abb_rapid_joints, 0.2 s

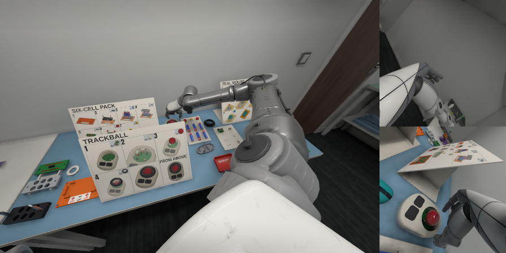R joints 42 81 -62 103 69 -29 -11, 654 -466 89, 23 -23 -95, 69 72 0, 41, tips 12 11 134, 16 90 136, 7 47 80, -11 43 71. L joints 48 11 2 141 -67 -108 84, 459 414 512, 90 42 -9, 42 -91 0, 104, tips 9 10 133, 25 -112 135, 6 -113 135, -11 -113 131. Torso joints 734. Base. Head -46 43. Camera 113 -61 637, 50 -52 -69, -72 -70 0
T_ROB_R: MoveAbsJ [42.2,81.2,-62.3,103.4,68.7,-29.2,-11.0], vmax, fine, tool0;
T_ROB_R: g_MoveTo 41.3;
T_ROB_R: Set_thumb [12.1,11.0,133.6];
T_ROB_R: Set_index [16.2,90.1,135.6];
T_ROB_R: Set_middle [6.7,46.9,79.9];
T_ROB_R: Set_ring [-11.0,43.2,70.9];
T_ROB_L: MoveAbsJ [47.6,11.0,1.7,141.3,-66.6,-107.9,84.5], vmax, fine, tool0;
T_ROB_L: g_MoveTo 103.7;
T_ROB_L: Set_thumb [8.8,9.9,133.1];
T_ROB_L: Set_index [24.9,-112.5,134.8];
T_ROB_L: Set_middle [6.5,-112.5,135.3];
T_ROB_L: Set_ring [-11.4,-113.2,131.3];
Set_torso [734.0];
Set_base [0.0,0.0,0.0];
Set_head [-45.7,43.4];

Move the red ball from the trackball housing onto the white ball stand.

T_ROB_R: MoveAbsJ [42.6,79.1,-62.0,103.1,64.7,-30.0,-9.8], vmax, fine, tool0;
T_ROB_R: g_MoveTo 41.2;
T_ROB_R: Set_thumb [11.8,11.2,133.6];
T_ROB_R: Set_index [16.1,90.3,135.6];
T_ROB_R: Set_middle [6.8,46.9,79.4];
T_ROB_R: Set_ring [-11.0,43.2,71.0];
T_ROB_L: MoveAbsJ [47.6,11.0,1.7,141.4,-66.6,-108.0,84.4], vmax, fine, tool0;
Set_head [-45.6,43.4];
